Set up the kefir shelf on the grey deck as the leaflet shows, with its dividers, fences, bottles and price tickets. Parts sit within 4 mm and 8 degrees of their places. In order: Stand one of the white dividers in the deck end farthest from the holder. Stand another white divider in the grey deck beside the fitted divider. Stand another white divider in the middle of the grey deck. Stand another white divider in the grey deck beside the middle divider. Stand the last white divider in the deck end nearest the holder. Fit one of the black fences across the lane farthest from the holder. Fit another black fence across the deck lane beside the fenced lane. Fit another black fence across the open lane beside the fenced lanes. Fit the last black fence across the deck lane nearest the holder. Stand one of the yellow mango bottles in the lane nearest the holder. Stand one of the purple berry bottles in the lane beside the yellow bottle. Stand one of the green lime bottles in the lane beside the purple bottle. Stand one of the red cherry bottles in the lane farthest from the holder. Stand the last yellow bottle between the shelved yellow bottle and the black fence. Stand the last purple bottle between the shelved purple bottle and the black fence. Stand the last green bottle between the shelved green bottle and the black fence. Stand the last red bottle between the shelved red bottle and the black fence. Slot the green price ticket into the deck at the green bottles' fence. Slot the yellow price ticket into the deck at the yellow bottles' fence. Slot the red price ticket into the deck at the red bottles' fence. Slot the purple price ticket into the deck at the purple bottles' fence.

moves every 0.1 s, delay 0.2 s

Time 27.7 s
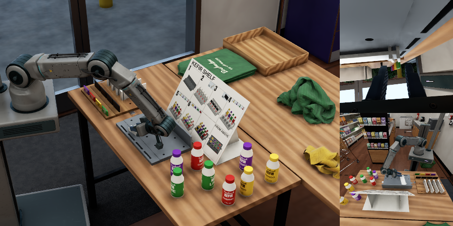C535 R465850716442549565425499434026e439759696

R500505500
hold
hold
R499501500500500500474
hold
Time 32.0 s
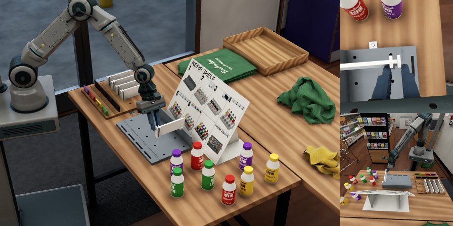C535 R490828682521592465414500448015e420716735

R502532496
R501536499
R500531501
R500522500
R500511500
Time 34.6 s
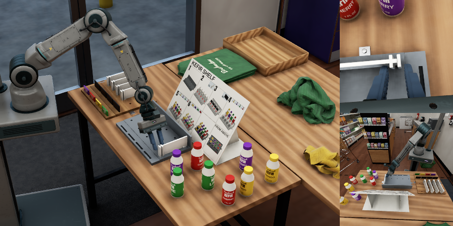C535 R492851679525587458414501449024e432733740

R496466513501495502500
R492470526501489504500
R489482539501485506500
R486494546501482506500
R485501549502481507500
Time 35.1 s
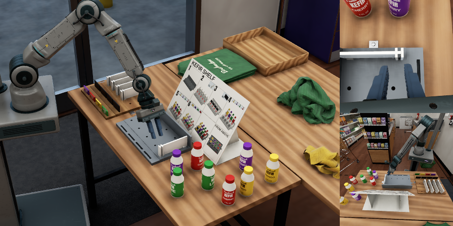C535 R490838686526588462419498441024e425723741

R485501548502481507500
R485501548502481507500
R485502548502481507500
R485502548502481507500e489489499
R484501547502481507503
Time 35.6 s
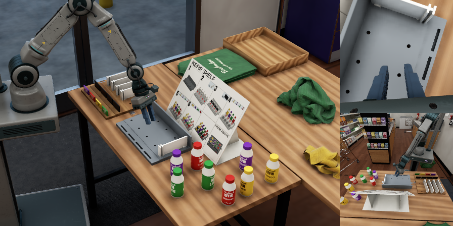C535 R483838711527592473444492418024e417715745

R484501547502481507500
R484501548502481507500
R484501548502481507500
R484501547502481507500
R484501547502481507500
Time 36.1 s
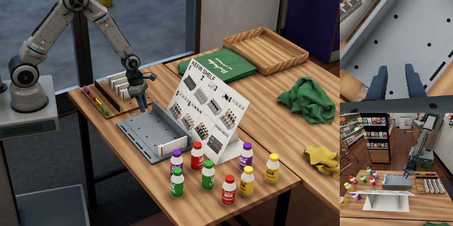C535 R476838735523596484475490404027e412711746

R485501548502481507500
R484501547502481507500
R483501547502481507500
R484500547502481507500
R484501547502481507500
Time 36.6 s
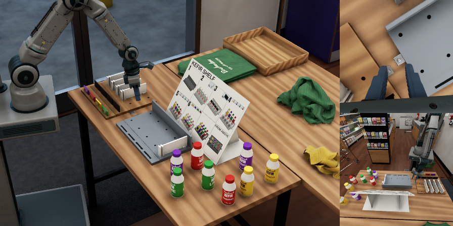C535 R468839760515599493510492401027e410710747

R484501547502481507500
R484503546502482507500
R486514540502484506500
R488527531501487505500
R493532518501492503500
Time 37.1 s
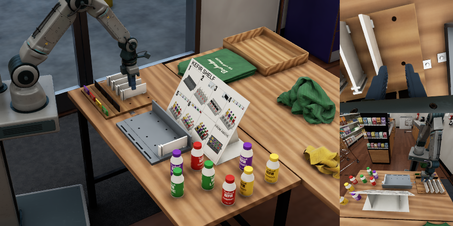C535 R460840784504600500542498409027e412713751

R498529507
R500518500
hold
hold
hold
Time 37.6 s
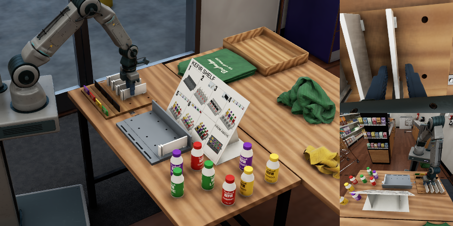C535 R458852790500600501551501414027e419722757

hold
R500500500500500500473
hold
hold
hold
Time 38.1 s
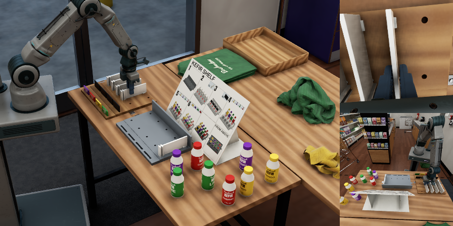C535 R458852790500600501551501414005e419722757

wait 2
R500487499
R501473497
R505460487
R510459475
R516468461
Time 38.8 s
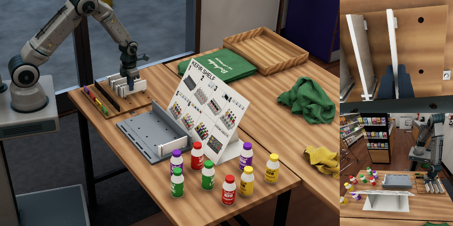C535 R458845789500600501551501414005e417719755

R520480452
R522489447
R523491446
R523492446
R523491446499500499500
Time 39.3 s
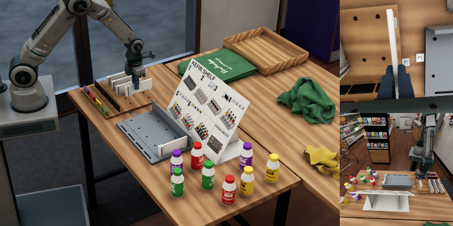C535 R467833767500600501551501414005e413711740

R522492446
R522491446
R522492446
R523492446
R522492447
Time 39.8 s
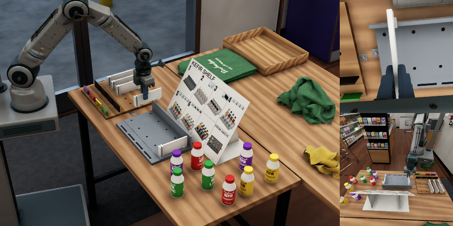C535 R478828739501600500551500414005e414711725

R523491447
R522491447
R522495447
R520508452
R517525460
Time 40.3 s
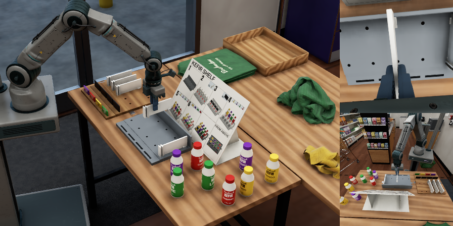C535 R489824712501600500551500414005e416714712

R511541475e520529482
R505549490
R500545499
R500533501
R500518500
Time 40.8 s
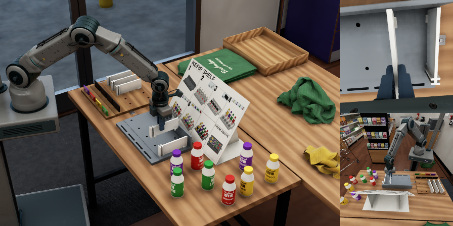C535 R494841698500600500551500414005e425726702

hold
hold
hold
hold
R500501500
R500502500
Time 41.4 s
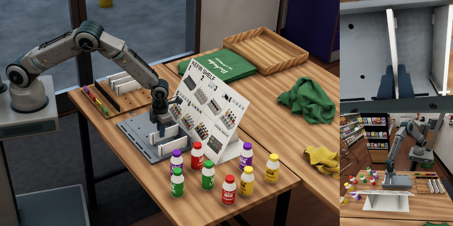C535 R494848698501600500551500414005e428731702

R500505500
R500507500
R500509500
R500509500
hold
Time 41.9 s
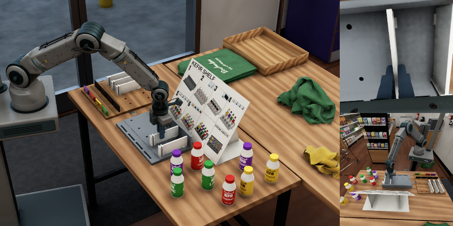C535 R494850698501600500551500414005e429732702

hold
hold
R500501500500500500519
hold
hold
hold
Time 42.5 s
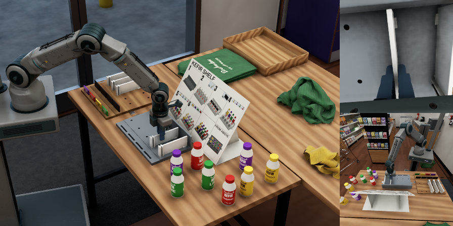C535 R494852698501600500551500414013e430734702

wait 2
R499486500
R499471502
R495459512
R489459524
R482471539
